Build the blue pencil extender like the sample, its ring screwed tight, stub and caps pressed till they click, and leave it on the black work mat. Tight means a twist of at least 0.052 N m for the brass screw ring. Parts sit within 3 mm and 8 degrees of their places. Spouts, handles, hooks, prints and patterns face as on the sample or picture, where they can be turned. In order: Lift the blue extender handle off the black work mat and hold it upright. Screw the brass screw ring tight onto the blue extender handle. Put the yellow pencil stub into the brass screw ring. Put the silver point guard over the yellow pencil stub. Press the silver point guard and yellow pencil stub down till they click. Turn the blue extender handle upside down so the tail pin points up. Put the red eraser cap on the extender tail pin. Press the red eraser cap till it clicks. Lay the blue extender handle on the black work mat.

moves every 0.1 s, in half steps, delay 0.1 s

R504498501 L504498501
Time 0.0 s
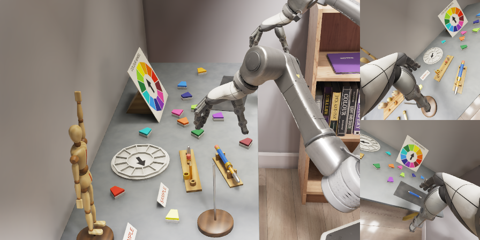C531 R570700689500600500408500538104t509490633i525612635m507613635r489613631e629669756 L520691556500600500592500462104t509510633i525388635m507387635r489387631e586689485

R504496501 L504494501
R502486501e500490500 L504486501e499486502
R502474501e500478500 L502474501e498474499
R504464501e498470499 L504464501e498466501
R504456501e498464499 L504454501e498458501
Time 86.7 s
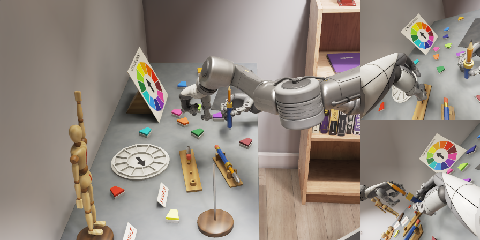C531 R530730637447498415415496553008t516537634i525561636m507561635r490560631e666742666 L501723612507600506579498439012t516469622i518430624m507453580r489457571e562657518

Rt498525490 L464546472492456506500e501544519
Rt498525490 L487526488488480513500e500528516
Rt498525490 L501510498491496512500
Rt498525490
Rt498525490
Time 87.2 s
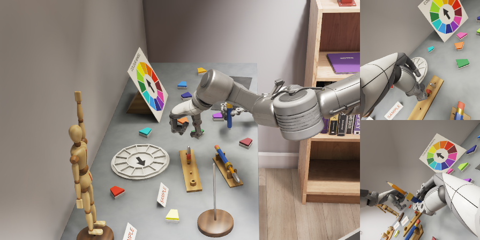C531 R530730637447497415415496553008t516537634i525561636m507561635r490560631e666742666 L494731606500600500592500461012t516469622i518430624m507453580r489457571e562663520

Rt498525490
Rt498525490
Rt498525491
Rt498525491
Rt498525490 L505512505
Rt498525490 L506532510
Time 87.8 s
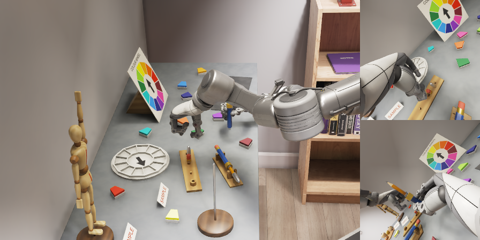C531 R530730637447497415415496553008t516536634i525560636m507561635r490560631e666742666 L494732606500600500592500461012t516469622i518430624m507453580r489457571e562664521

Rt498525490 L507548512
Rt498525490 L506556510
Rt498525491 L506552508
Rt498525491 L504544501
Rt498525490 L504530501499500502500
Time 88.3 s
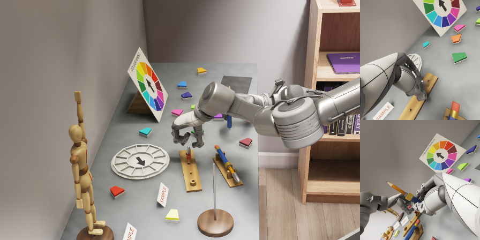C531 R530730637447498415415496553008t516537634i525561636m507561635r490560631e666742666 L495745609500600500592500461012t516469622i518430624m507453580r489457571e564673524

Rt498525490 L502520501e499508510
Rt498525490 L502508501e498502508
Rt498525490
Rt498525491
Rt499525491
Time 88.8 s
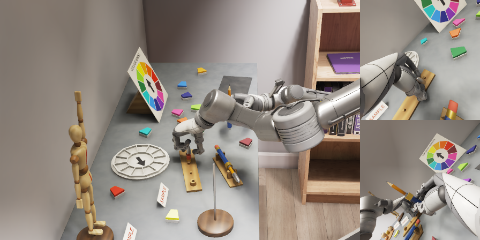C531 R530730637447497415415496553008t516537634i525561636m507561635r490560631e666742666 L495749609500600500592500461012t516469622i518430624m507453580r489457571e564675525

Rt499525490
Rt499525490
Rt499525490 Li500501500
Rt499525490 Lt501496500i501505500
Rt499525491
Rt499525491 Lt501496500i501506499
Rt499525490 Lt501496500i500506499
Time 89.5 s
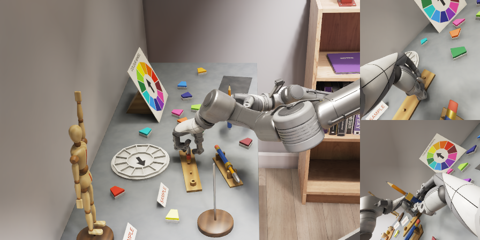C531 R530730637447497415415496553008t516537634i525561636m507561635r490560631e666742666 L495749609500600500592500461007t517466622i519434624m507453580r489457571e564675525

Rt499525490 Lt501496500i500505500
Rt499525490 Lt501496500i500504500
Rt499525490 Lt500499500i500501499
Rt499525490 Lt500497499i501504498m500500498r500499498
Rt499525490 Lt500496498i501504497m500500496r500500497
